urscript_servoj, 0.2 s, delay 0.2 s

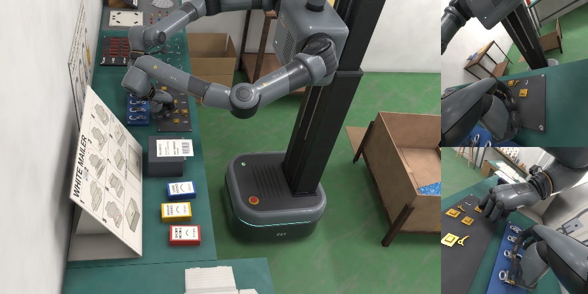R joints 71 32 -65 71 93 -56 -28, 657 27 32, -1 -1 -100, 28 96 -2, 0, tips 17 35 108, 25 58 108, 6 45 64, -13 42 57. L joints 63 34 -49 65 101 -105 -102, 582 134 17, 1 2 -100, 81 59 2, 0, tips 17 -35 107, 25 -58 109, 6 -44 75, -13 -40 67. Torso joints 546. Camera 687 1324 1040, -20 -69 -69, -98 17 11
servoj([1.2410, 0.5502, -1.1273, 1.2426, 1.6218, -0.9849, -0.4847]) # right
rq_move(255) # right
set_thumb([0.017, 0.035, 0.108]) # right
set_index([0.025, 0.058, 0.108]) # right
set_middle([0.006, 0.045, 0.064]) # right
set_ring([-0.013, 0.042, 0.057]) # right
servoj([1.0957, 0.5967, -0.8486, 1.1261, 1.7619, -1.8385, -1.7814]) # left
rq_move(255) # left
set_thumb([0.017, -0.035, 0.107]) # left
set_index([0.025, -0.058, 0.109]) # left
set_middle([0.006, -0.044, 0.075]) # left
set_ring([-0.013, -0.040, 0.067]) # left
set_torso([0.546])

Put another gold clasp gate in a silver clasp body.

servoj([1.2602, 0.4659, -1.1268, 1.1140, 1.6180, -0.9745, -0.5204]) # right
set_thumb([0.018, 0.041, 0.105]) # right
set_index([0.024, 0.054, 0.106]) # right
